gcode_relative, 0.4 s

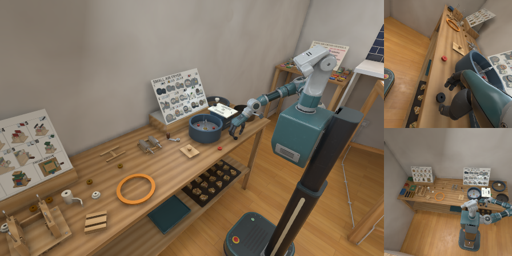R 414 -132 44, 1 0 -100, 34 94 0, 43, tips 15 18 124, 24 76 125, 6 76 125, -10 40 66, -22 39 60. Base. Camera -130 884 815, 57 -61 -55, -71 -71 5

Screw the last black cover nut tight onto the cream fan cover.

G91 G1 X-0.4 Y-0.6 Z-16.6 A0.0 B0.0 C0.0 S43.6
